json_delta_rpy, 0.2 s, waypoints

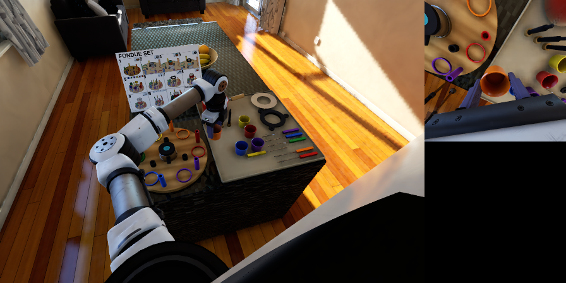R 706 -320 871, 0 -1 -100, 50 -87 1, 56. Base. Camera 237 -39 1434, 57 -33 -76, -50 -87 0

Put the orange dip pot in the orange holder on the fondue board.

{"arm": {"position": {"x": 48.4, "y": 27.8, "z": 6.9}, "rotation": {"roll": 0.0, "pitch": -0.2, "yaw": 0.0}, "grip": 0.41}}
